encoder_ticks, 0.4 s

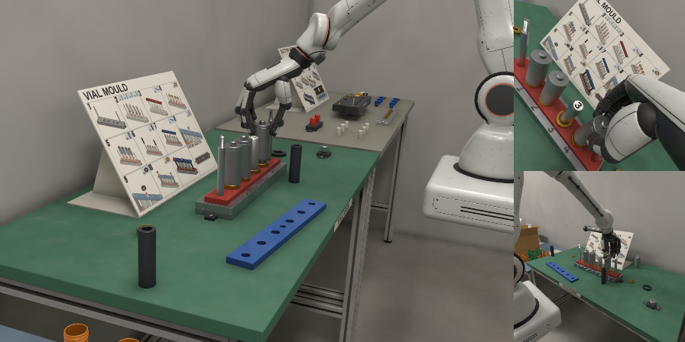R joints 4 11 119 42 26 -76, 628 40 145, 3 -1 -100, 91 41 2, 34, tips 22 41 175, 30 95 178, 5 96 178, -17 91 173, -39 94 155. Torso joints 507. Base. Camera 63 1378 480, 38 -88 -30, -91 -41 5
2095,2176,3396,2523,2340,1184,34,22,41,175,30,95,178,5,96,178,-17,91,173,-39,94,155,507,0,0,2048

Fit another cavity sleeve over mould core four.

2096,2188,3406,2579,2321,1134,19,22,58,171,30,85,176,6,89,176,-17,91,173,-39,93,155,507,0,0,2048
